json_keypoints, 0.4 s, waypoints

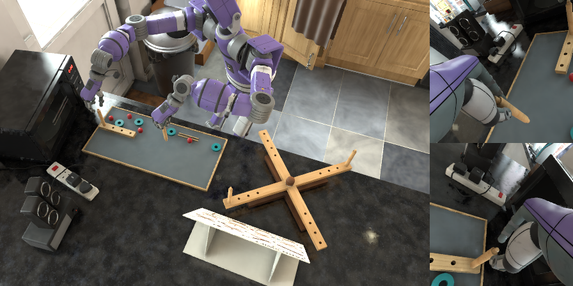R 691 -144 156, 0 0 -100, 98 18 0, 14, tips 15 27 125, 15 67 126, 7 43 74, -10 40 66. L 541 149 193, 0 0 -100, -99 17 0, 3, tips 15 -34 124, 16 -59 125, 6 -45 63, -10 -43 56. Base. Camera 946 950 1345, -37 -43 -82, -77 64 1
{"right": {"points": [691.8, -144.3, 276.4, 674.9, -147.4, 156.4, 708.0, -141.3, 156.3], "thumb": [14.8, 26.5, 124.6], "index": [15.0, 67.4, 126.0], "middle": [6.5, 43.1, 73.7], "ring": [-10.0, 40.3, 66.0]}, "left": {"points": [540.8, 148.9, 312.9, 529.2, 150.8, 192.9, 552.0, 146.8, 192.9], "thumb": [15.3, -33.8, 123.9], "index": [16.0, -58.8, 125.3], "middle": [6.4, -44.9, 62.7], "ring": [-10.0, -42.5, 55.9]}, "base": [0.0, 0.0, 0.000]}

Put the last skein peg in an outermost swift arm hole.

{"right": {"points": [691.5, -145.2, 242.3, 674.6, -148.4, 122.3, 708.9, -141.9, 122.4], "thumb": [14.7, 26.6, 124.7], "index": [14.9, 67.1, 126.0], "middle": [6.3, 42.8, 73.4], "ring": [-10.0, 40.3, 66.1]}, "left": {"points": [540.6, 148.5, 312.8, 530.6, 150.4, 192.8, 550.3, 147.0, 192.7], "thumb": [16.2, -43.4, 121.1], "index": [17.7, -50.1, 122.3], "middle": [6.3, -44.9, 62.6]}, "base": [-0.1, 0.2, 0.000]}
